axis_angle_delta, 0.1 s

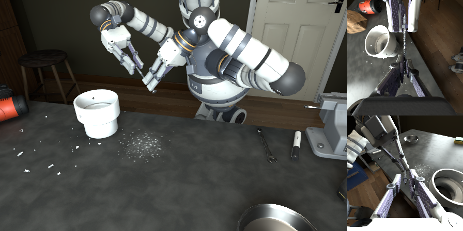R 433 124 175, -10 86 -50, 99 6 -10, 20. L 419 205 141, 47 -40 -79, -88 -31 -36, 5. Camera 738 812 460, -46 -70 -54, -84 55 0

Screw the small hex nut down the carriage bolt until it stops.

right position: 0.0 0.0 0.0; rotation: 0.11 -0.86 0.50 32.2
left position: 0.0 0.0 0.0; gripper: 0.0
